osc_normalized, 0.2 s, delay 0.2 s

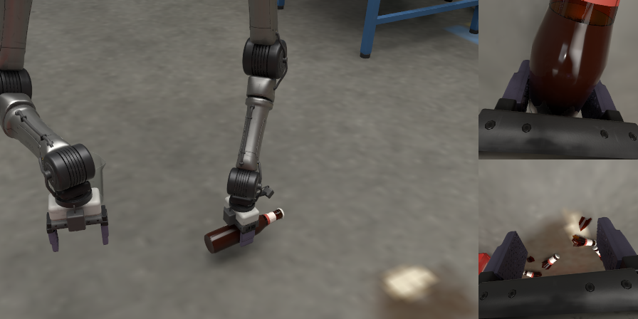R 383 -202 322, 0 0 -100, -1 100 0, 86. L 149 199 66, -4 -1 -100, 95 31 -4, 57. Base. Camera 1311 -131 1109, -80 22 -55, 24 97 4

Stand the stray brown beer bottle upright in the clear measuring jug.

[-0.237, 0.058, 0.161, 0.002, -0.004, 0.051, -0.66, -0.058, -0.033, 0.218, 0.040, 0.158, 0.154, -0.02, 0.000, 0.000, 0.000]
